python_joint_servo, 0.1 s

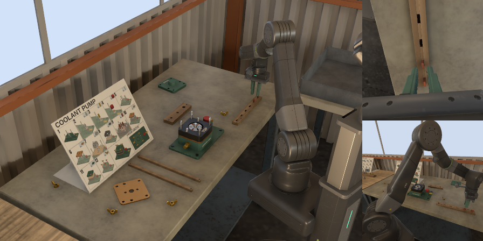R joints 27 44 73 0 62 -135, 532 -312 69, 0 0 -100, 95 31 0, 18. Torso joints 444. Base. Camera -678 1226 1169, 63 -55 -55, -65 -76 1
arm.servo_j([0.468, 0.776, 1.282, -0.003, 1.082, -2.355])
arm.gripper.move(0.018)
torso.move(0.444)
base.move(0.000, 0.000, 0.000)

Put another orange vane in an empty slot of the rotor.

arm.servo_j([0.467, 0.801, 1.288, -0.003, 1.051, -2.353])
